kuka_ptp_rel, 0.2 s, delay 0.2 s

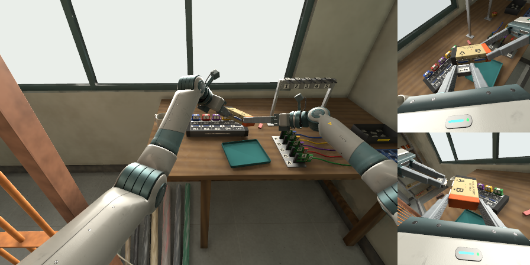R joints 53 47 -42 66 -64 48 -36, 835 -341 188, 62 71 -34, 58 -71 -41, 89. L joints 64 -20 -18 52 23 -72 159, 852 -210 233, 49 -55 -67, -77 -64 -4, 41. Torso joints 715. Camera 145 -15 655, 80 -10 -59, -13 -99 0

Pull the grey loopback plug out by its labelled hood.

R: PTP_REL {A1 0.02, A2 -0.04, A3 -0.01, A4 -0.06, A5 0.00, A6 0.02, A7 -0.03}
R: GRIP(79.4)
L: PTP_REL {A1 0.02, A2 0.00, A3 0.01, A4 -0.06, A5 0.01, A6 0.03, A7 -0.02}
L: GRIP(31.0)
